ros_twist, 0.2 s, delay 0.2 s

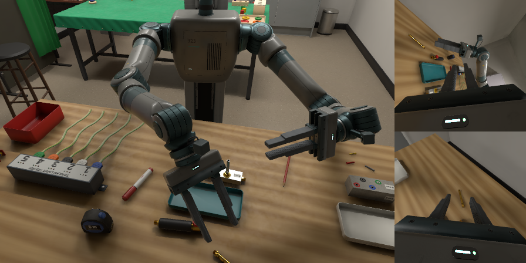R 916 53 906, 50 43 -75, 53 -84 -12, 60. L 759 179 1005, 31 -94 -13, -19 -19 96, 23. Camera 1223 17 1435, -77 -4 -63, -4 100 0

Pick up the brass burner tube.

right_twist: {linear: {x: 0.008, y: 0.002, z: -0.015}, angular: {x: 0.00, y: -0.02, z: 0.05}}
right_gripper: {position: 0.060}
left_twist: {linear: {x: 0.008, y: -0.009, z: 0.002}, angular: {x: -0.03, y: 0.02, z: -0.07}}
left_gripper: {position: 0.023}
